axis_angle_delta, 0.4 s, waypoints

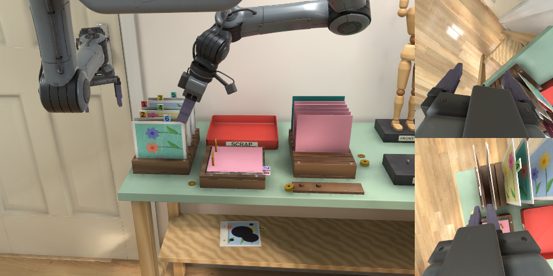R 254 43 175, 0 42 -91, 100 1 0, 16. L 410 333 147, 0 0 -100, 50 -87 0, 94. Base. Camera -773 -166 599, 90 13 -43, 12 -99 -4

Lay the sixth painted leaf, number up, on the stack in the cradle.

right position: -0.1 2.0 -4.1; rotation: -0.48 -0.70 -0.53 0.2
left position: 0.0 0.0 0.0
base: 0.0 0.0 0.0
